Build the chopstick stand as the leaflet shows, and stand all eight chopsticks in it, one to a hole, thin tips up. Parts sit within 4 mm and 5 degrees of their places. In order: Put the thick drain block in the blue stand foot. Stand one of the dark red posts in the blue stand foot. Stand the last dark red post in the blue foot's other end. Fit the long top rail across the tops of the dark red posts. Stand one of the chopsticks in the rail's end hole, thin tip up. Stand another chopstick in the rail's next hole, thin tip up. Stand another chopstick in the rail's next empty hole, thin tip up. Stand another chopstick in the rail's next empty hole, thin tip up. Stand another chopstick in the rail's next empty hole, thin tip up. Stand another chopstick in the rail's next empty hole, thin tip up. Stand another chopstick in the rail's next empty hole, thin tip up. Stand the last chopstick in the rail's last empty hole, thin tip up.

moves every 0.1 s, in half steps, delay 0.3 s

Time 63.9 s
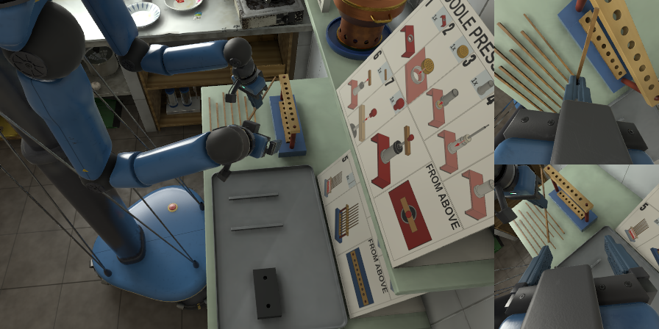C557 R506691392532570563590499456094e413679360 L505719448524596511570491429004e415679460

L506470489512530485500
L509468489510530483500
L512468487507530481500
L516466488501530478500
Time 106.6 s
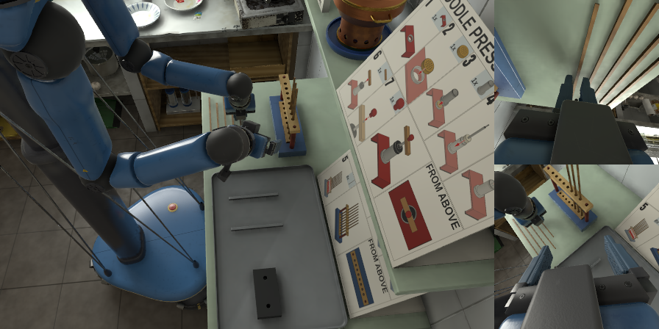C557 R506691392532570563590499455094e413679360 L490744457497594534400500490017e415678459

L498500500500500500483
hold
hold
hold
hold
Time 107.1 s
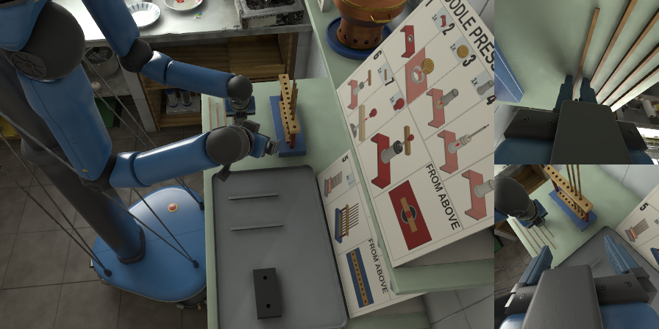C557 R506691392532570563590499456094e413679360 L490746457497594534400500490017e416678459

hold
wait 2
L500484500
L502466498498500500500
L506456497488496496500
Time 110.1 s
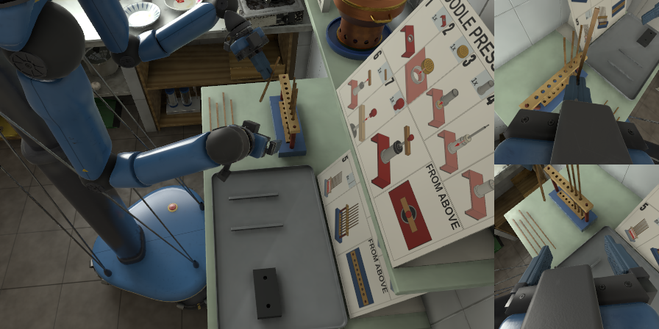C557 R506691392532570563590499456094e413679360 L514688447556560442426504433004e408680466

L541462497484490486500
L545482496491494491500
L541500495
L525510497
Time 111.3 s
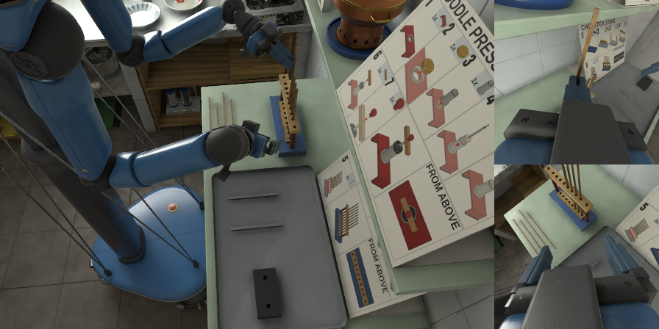C557 R506691392532570563590499456094e413679360 L529677445572535440436500423004e411679466

L500504500
L498504500
L498506500
L500508500
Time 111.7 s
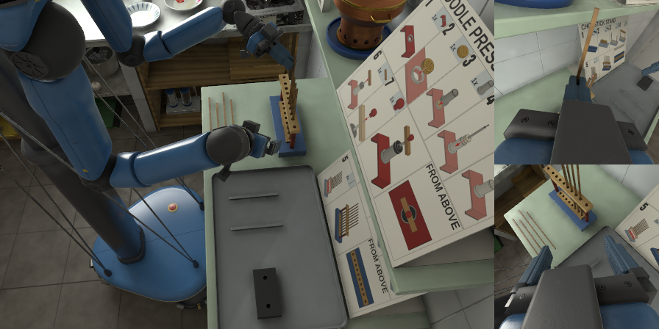C557 R506691392532570563590499456094e413679360 L529678445572535440436500423004e411679466

hold
hold
hold
L500518500
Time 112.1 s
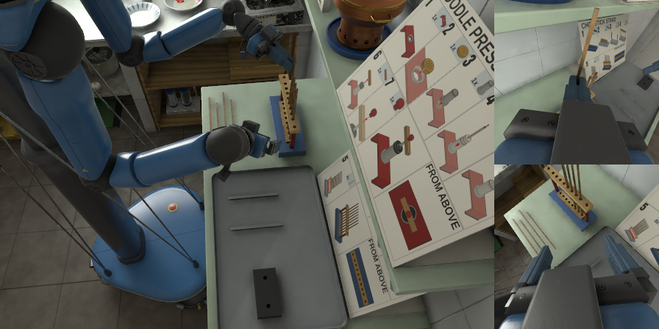C557 R506691392532570563590499456094e413679360 L529679445572535440436500423004e411679466

L498536500
L498550500
L500556500
L500560500
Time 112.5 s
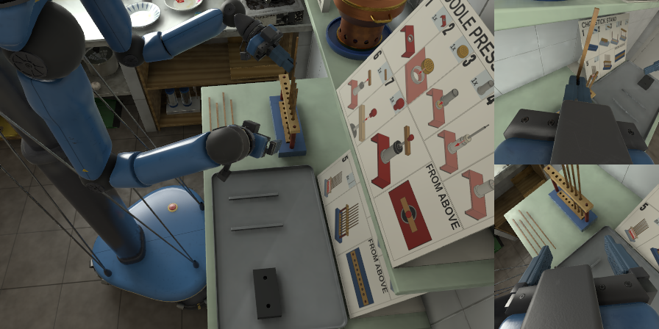C557 R506691392532570563590499456094e413679360 L529681445572535440436500423004e410679466

L498558500
L498548500
L500534500
L500522500
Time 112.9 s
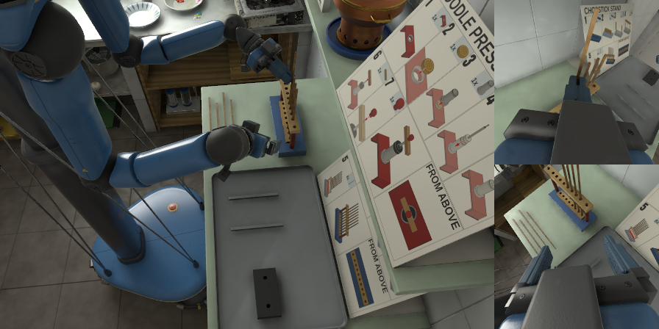C557 R506691392532570563590499456094e413679360 L529693445572535440436500423004e408679466

L500512500
L500506500
L500506500
hold
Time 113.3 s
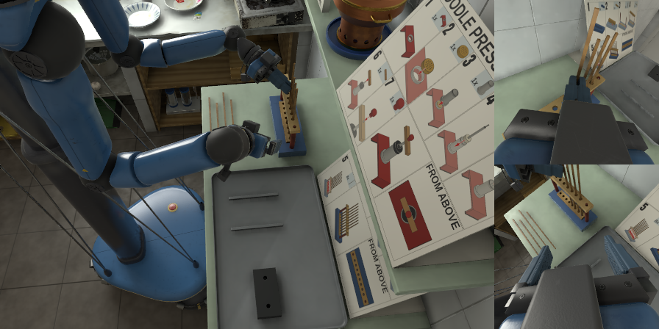C557 R506691392532570563590499456094e413679360 L529702445572535440436500423004e408680466

hold
hold
L500512500
L500526500
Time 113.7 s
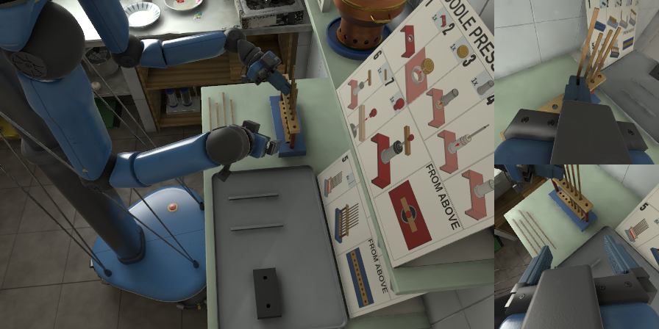C557 R506691392532570563590499456094e413679360 L529703445572535440436500423004e408680466

L500530500
L500524500500500500510
L500514500
hold
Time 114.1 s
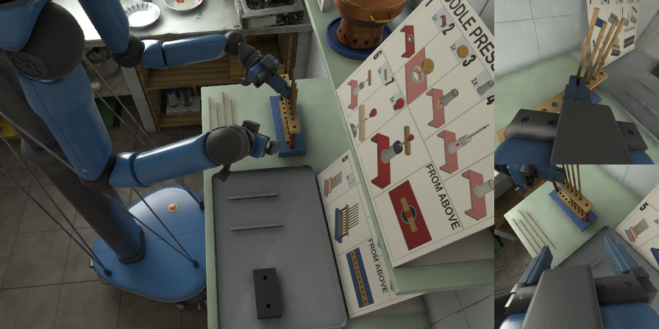C557 R506691392532570563590499456094e413679360 L529707445572535440436500423004e408679466

hold
hold
hold
hold
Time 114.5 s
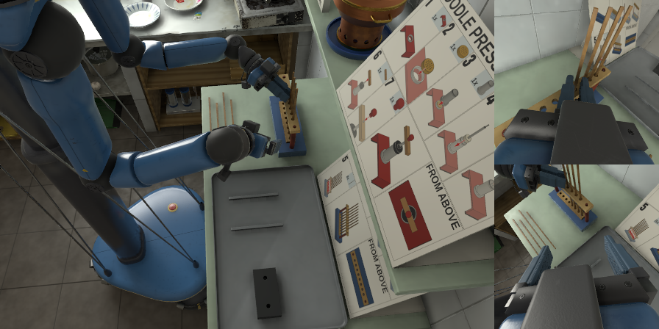C557 R506691392532570563590499456094e413679360 L529709445572534440436500423013e409679466

hold
hold
hold
L480498515502500500503
L460496527506502503500
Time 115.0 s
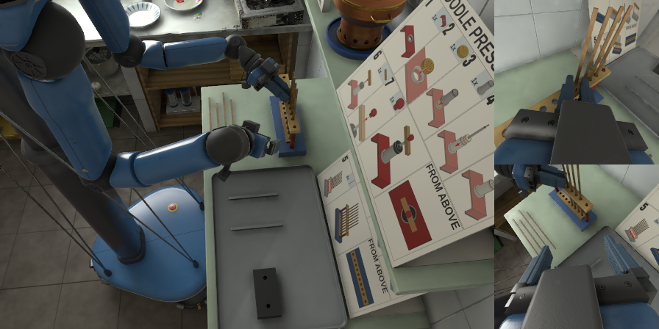C557 R506691392532570563590499456094e413679360 L529709445572535440436500423014e409679466

L455502522513508510500
L458508511520514517500
L463514503523516521500
L470514500525514521500
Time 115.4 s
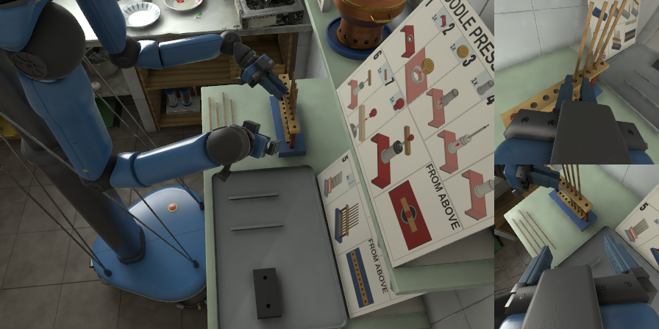C557 R506691392532570564590499456094e413679360 L524709449571538440435502424017e405680466

L472512498525514521500
L468512498525516521500
L468512498525516521500
L468512500525516521500
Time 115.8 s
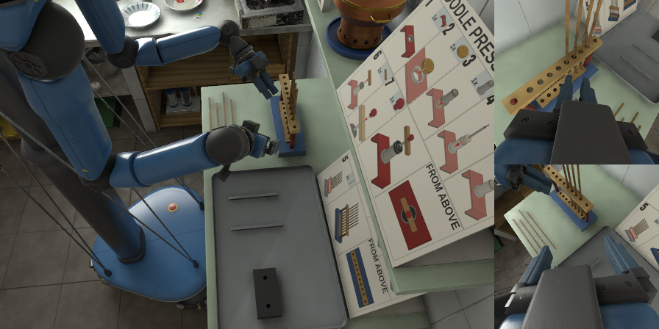C557 R506691392532570563590499456094e413679360 L516712450557559442427504432017e405680465

L468512500525516521500
L468512500525516521500
L467514502528516520500
L469514504528516518500
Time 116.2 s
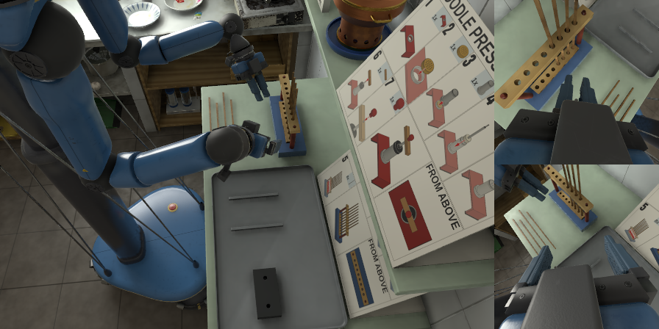C557 R506691392532570563590499456094e413679360 L509715450539577450418503442017e407680466

L469516506528516516500
L471520508530516514500
L470524510531516512500
L470524512531516512500
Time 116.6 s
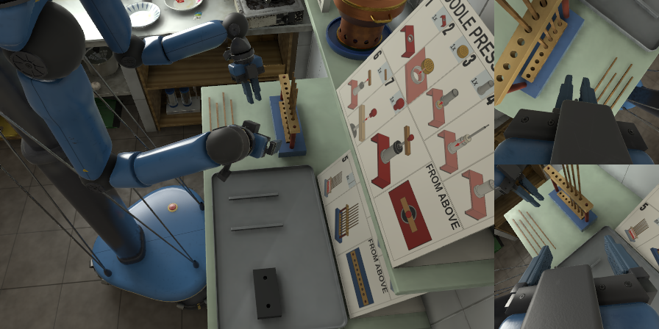C557 R506691392532570563590499456094e413679360 L502718450521591464412502453017e410679465

L470524512531516510500
L472524512531514508500
L472524512531514510500
L472524512531516510500
